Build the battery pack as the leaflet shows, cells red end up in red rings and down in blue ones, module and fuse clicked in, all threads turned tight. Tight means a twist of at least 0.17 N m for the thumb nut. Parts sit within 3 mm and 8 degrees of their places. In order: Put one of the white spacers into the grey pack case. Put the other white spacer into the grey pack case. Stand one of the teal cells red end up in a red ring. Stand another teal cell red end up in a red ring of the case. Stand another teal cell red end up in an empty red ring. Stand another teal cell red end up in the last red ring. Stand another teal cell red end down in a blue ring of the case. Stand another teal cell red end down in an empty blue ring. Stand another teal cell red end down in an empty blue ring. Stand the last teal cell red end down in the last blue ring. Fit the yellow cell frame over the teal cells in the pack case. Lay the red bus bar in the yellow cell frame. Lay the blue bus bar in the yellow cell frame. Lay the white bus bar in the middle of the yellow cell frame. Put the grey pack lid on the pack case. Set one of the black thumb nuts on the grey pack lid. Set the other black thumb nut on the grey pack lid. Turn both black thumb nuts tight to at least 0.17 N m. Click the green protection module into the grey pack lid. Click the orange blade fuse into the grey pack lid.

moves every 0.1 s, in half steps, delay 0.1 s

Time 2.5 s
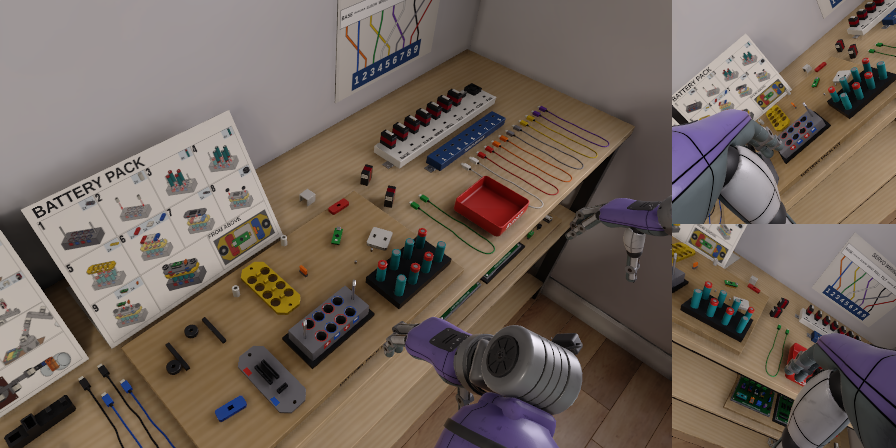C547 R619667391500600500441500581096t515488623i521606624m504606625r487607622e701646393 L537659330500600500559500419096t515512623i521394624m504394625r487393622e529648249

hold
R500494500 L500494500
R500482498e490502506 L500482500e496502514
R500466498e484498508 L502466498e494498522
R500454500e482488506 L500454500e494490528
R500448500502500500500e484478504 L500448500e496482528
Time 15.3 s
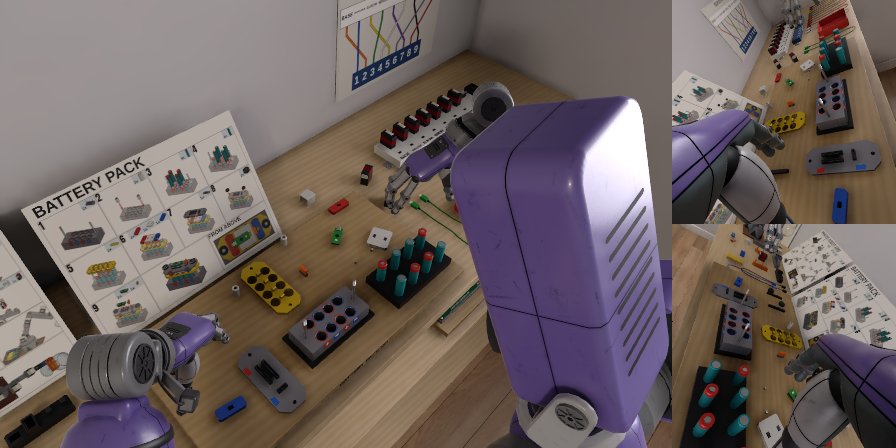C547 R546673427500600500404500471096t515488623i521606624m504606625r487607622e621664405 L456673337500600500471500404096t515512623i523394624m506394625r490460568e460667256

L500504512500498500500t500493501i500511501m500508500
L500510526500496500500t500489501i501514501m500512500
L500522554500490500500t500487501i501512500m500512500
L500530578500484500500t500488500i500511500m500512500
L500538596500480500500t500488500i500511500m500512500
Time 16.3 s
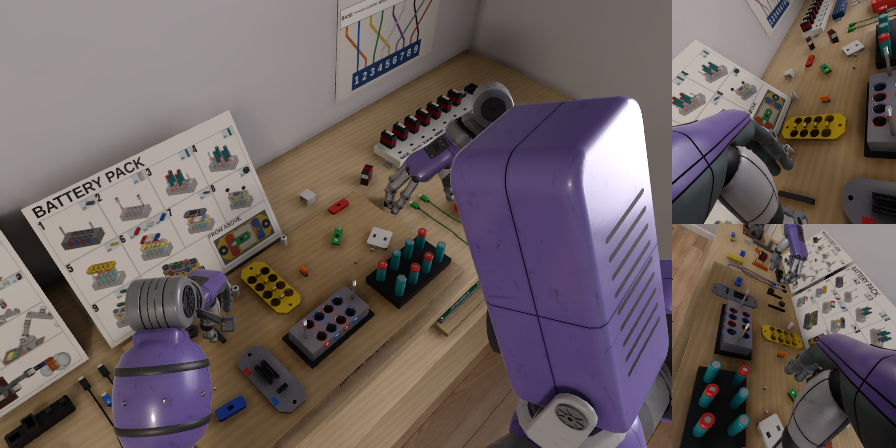C547 R546673427500600500404500471096t515488623i521606624m504606625r487607622e621664405 L455687371501600499495499400038t515481625i524430626m506427625r490460566e464672285

L500540602502480502500t500492500i500504500m500505500
L500536592502480502500t500496500m500504500
L500530576502482502500t500497499i500503499m500502499
L500522558502486502500t501488497i499506498m500506498r500500498
L500514540t500499500i500499500m500501500r501500500
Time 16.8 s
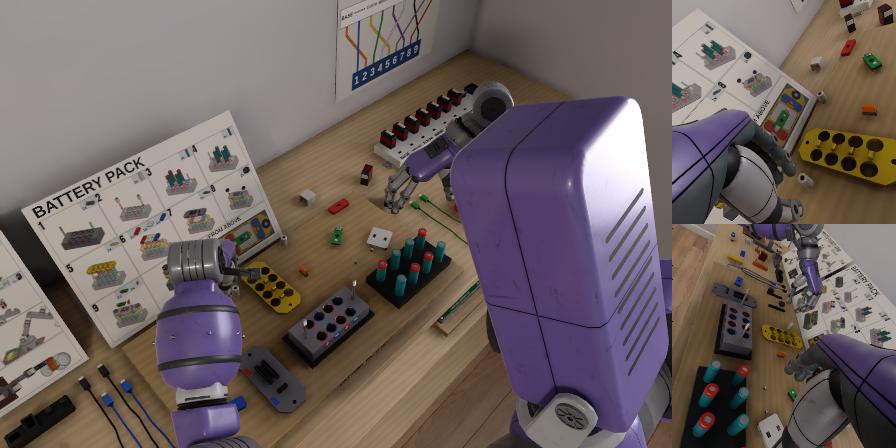C547 R546673427500600500404500471096t515488623i521606624m504606625r487607622e621664405 L455696394500600499512499401022t515472624i524436625m506434625r490460566e471670303

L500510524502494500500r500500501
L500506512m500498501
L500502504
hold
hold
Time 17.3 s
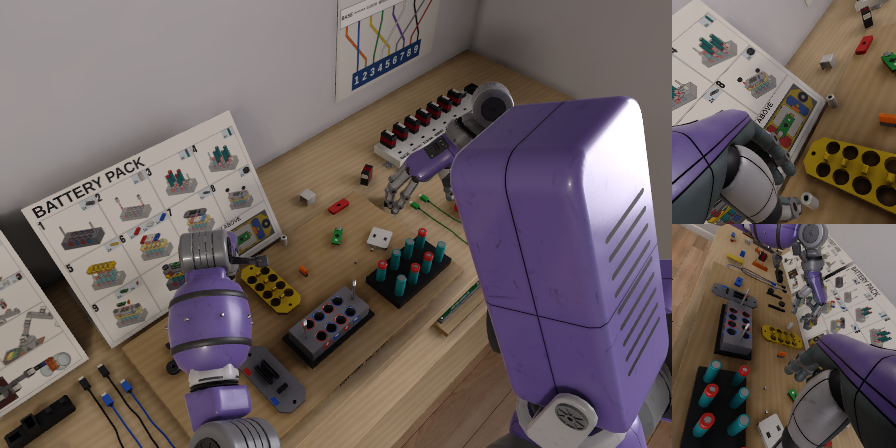C547 R546673427500600500404500471096t515488623i521606624m504606625r487607622e621664405 L455698399500600500515500401022t515471624i524435625m506435625r490460566e472670305

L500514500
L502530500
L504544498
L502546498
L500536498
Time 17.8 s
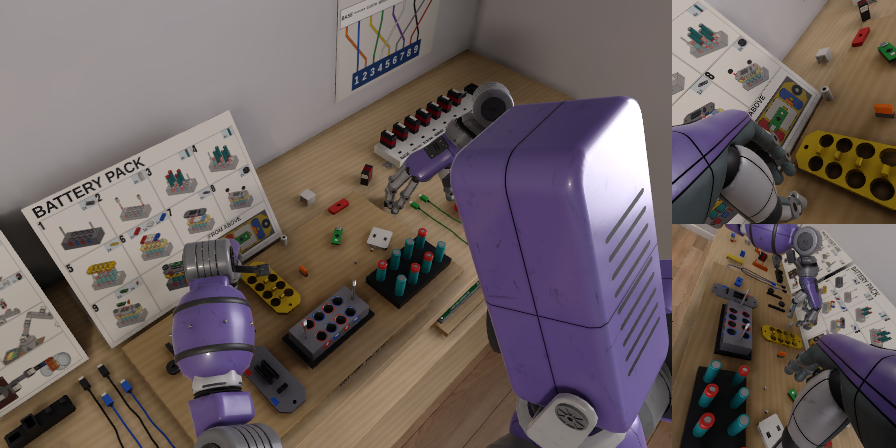C547 R546673427500600500404500471096t515488623i521606624m504606625r487607622e621664405 L455705399500600500515500401022t515471624i524435625m506435625r490460566e474674304

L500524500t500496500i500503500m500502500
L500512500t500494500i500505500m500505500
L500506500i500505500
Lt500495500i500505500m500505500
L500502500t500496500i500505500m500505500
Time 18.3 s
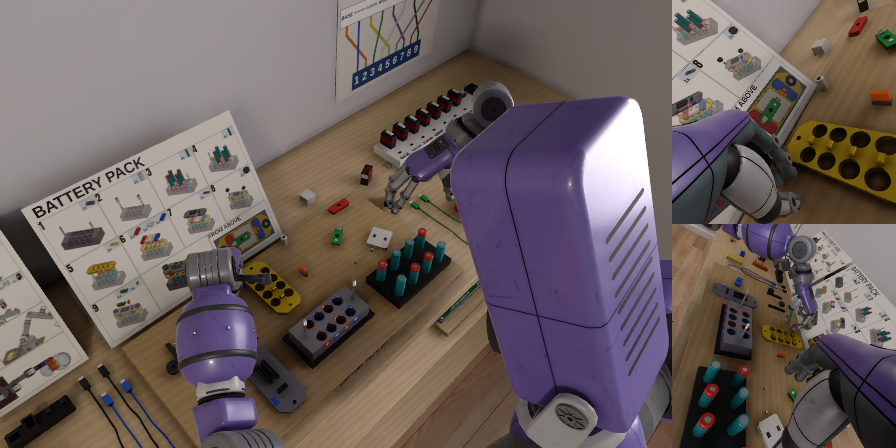C547 R546673427500600500404500471096t515488623i521606624m504606625r487607622e621664405 L455709399500600500515500401010t515465624i524440626m506440625r490460566e474675304

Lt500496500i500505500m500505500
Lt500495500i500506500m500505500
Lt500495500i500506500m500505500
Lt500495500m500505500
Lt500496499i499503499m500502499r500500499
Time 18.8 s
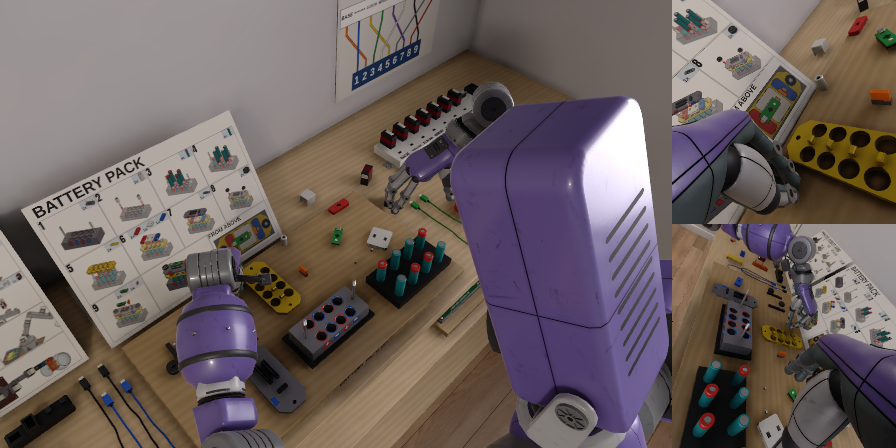C547 R546673427500600500404500471096t515488623i521606624m504606625r487607622e621664405 L455709399500600500515500401000t515459625i524448626m506447625r490460566e474675304

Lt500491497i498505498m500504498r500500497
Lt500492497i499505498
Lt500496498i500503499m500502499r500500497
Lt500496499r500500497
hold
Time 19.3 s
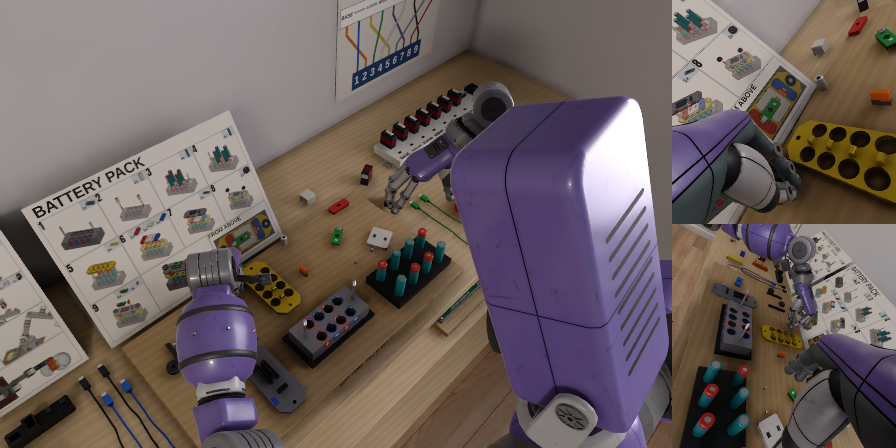C547 R546673427500600500404500471096t515488623i521606624m504606625r487607622e621664405 L455709399500600500515500401000t515457624i524449625m506449625r490459563e474675304

Lr500499498
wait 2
L500486500500496500500t500498499i499501500m500501500r500500501
L498474500500490500500t500504499i500495500m500495500r500501503
L488464494500480500500t500512500i501489501m500488500r500501505
L478464488498468500500t500513500i500488500m500487500r500501505
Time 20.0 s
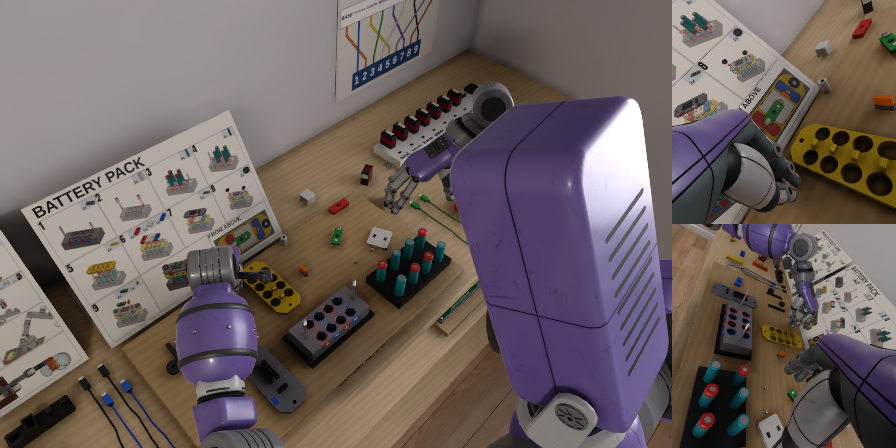C547 R546673427500600500404500471096t515488623i521606624m504606625r487607622e621664405 L455706399500600500518500402000t515458624i524448626m506448625r490459562e474674304

L470470482498462500500i499490500
L464478480500460500500t500505500r500500501
L460486476500460500500
L460490476500462500500
L462492478500464502500
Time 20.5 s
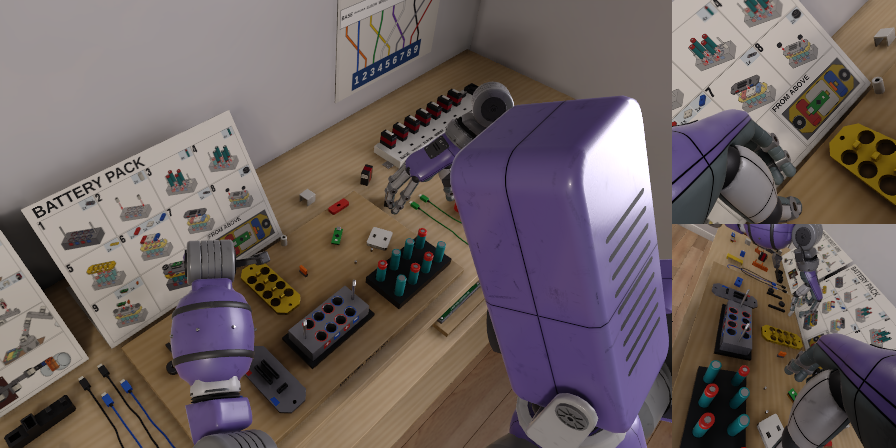C547 R546673427500600500404500471096t515488623i521606624m504606625r487607622e621664405 L447699394500600500549500413022t515471624i523435626m506435625r490460566e472673302

L466494480500468502500
L476494486498476500500e492492496
L482496490498482500500
L490498494
R500500500
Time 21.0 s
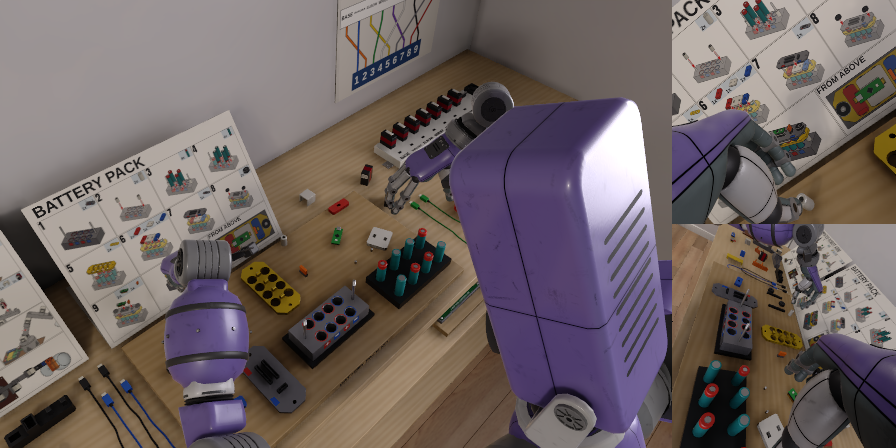C547 R546673427500600500404500471096t515488623i521606624m504606625r487607622e621664405 L439698389500600500570500429022t515472624i523435626m506435625r490460566e470672301

L500500500500500500500
hold
hold
L500508500500494500500
L502518500500486500500
L502530500500476500500
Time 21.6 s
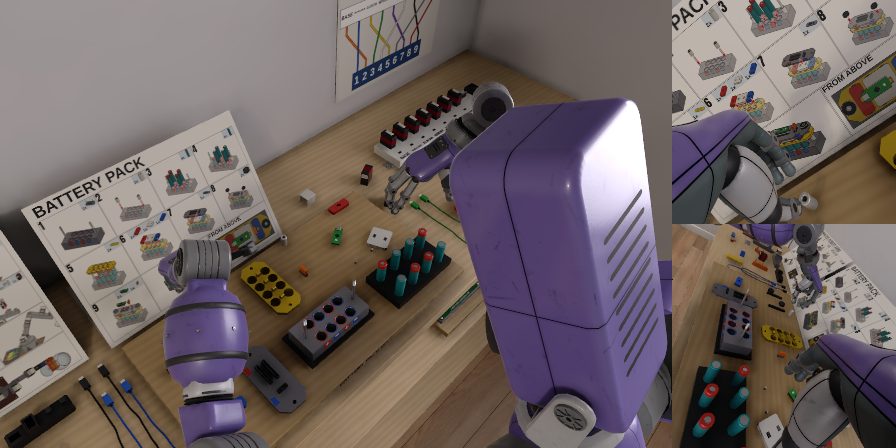C547 R546673427500600500404500471096t515488623i521606624m504606625r487607622e621664405 L439699389500600500572500431022t515472624i523435626m506435625r490460566e471673301

L500536500500472500500
L500538500500478500500
L500534500500486500500
L500524500
L502516500t500497500i500504500m500502500
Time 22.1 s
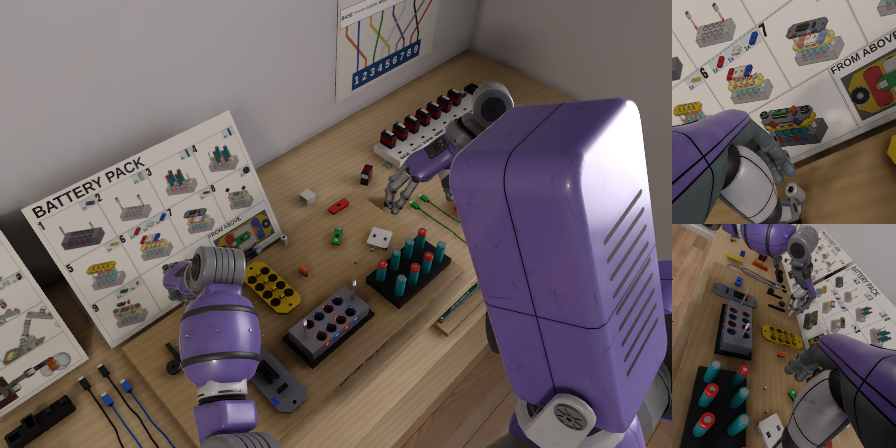C547 R546673427500600500404500471096t515488623i521606624m504606625r487607622e621664405 L439707389500600500583500444022t515472624i523435626m506435625r490460566e474676303

L502510500t500495500i500506500m500505500
L500506500i500506499
Lt500496500i500506499m500505500
Lt500496500i500505500m500505500
Lm500505500
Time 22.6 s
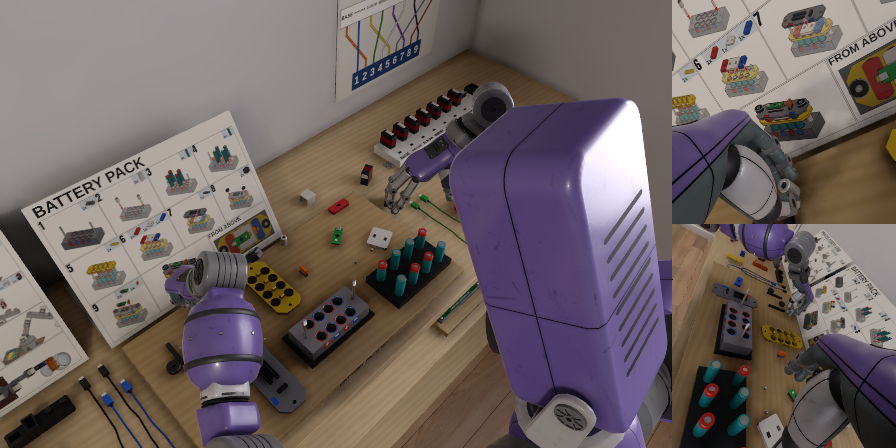C547 R546673427500600500404500471096t515488623i521606624m504606625r487607622e621664405 L439709389500600500583500445011t515467624i523442625m506440625r490460566e474677303

Lt500501500i500499500m500505500
Lt500497499i500502499m500501499
Lt501492498i499504499m500502499r500500498
Lt501490497i499505499m500502498r500500497
Lt500492498i499504499r500500497
